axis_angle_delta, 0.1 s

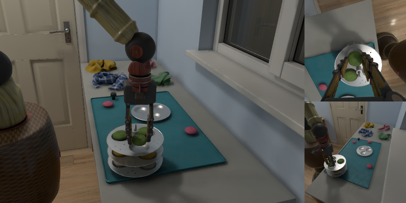R 407 -327 159, -1 0 -100, -91 41 1, 45. Base. Camera 94 -964 617, 44 79 -43, 88 -48 3

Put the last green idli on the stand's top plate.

position: 0.0 0.0 -1.4; rotation: -0.63 -0.77 0.01 0.5; gripper: 4.4
base: 0.0 0.0 0.0
